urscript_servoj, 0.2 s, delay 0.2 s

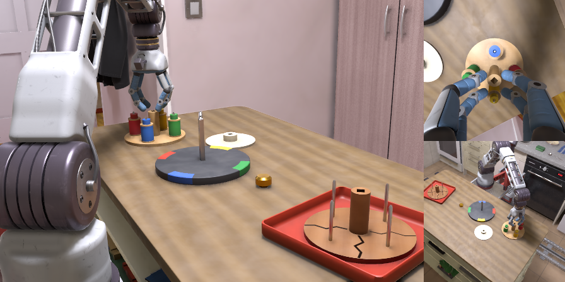R joints -57 34 78 0 67 -86, 656 535 94, 1 0 -100, -80 60 0, 25, tips 18 -20 147, 18 20 146, -18 20 146, -18 -20 146. Torso joints 323. Base. Camera 251 -664 373, 42 86 -30, 89 -44 -4
servoj([-0.9958, 0.6020, 1.3588, -0.0046, 1.1733, -1.5021])
rq_move(205)
set_thumb([0.018, -0.020, 0.147])
set_index([0.018, 0.020, 0.146])
set_middle([-0.018, 0.020, 0.146])
set_ring([-0.018, -0.020, 0.146])
set_torso([0.323])
set_base([0.000, 0.000, 0.0000])

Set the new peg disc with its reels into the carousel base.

servoj([-0.9933, 0.6238, 1.3889, 0.0029, 1.1258, -1.5075])
rq_move(227)
set_thumb([0.018, -0.014, 0.146])
set_index([0.018, 0.015, 0.146])
set_middle([-0.018, 0.015, 0.146])
set_ring([-0.018, -0.015, 0.146])
set_base([0.000, 0.000, 0.0001])
